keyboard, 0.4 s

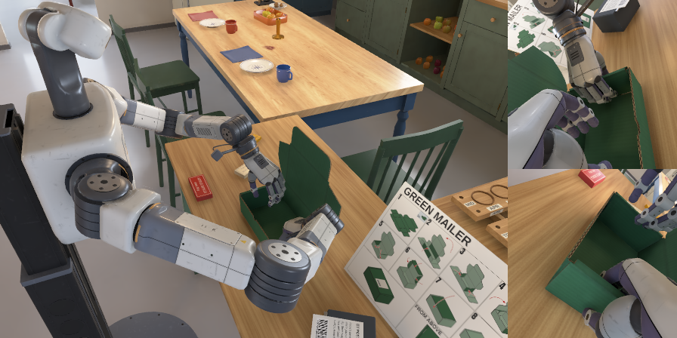R 99 893 798, 0 100 0, -44 0 90, 3, tips 15 45 121, 21 63 124, 4 64 124, -13 64 120, -27 64 109. L 16 802 923, 5 100 0, -75 4 66, 45, tips 15 -17 124, 21 -77 125, 4 -77 125, -12 -77 121, -28 -79 110. Base. Camera 1700, -1 60 80, 100 2 0

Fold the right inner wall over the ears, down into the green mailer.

R> x3 little -2 0 0 L> a18 r1 s47 k1 q24 l4
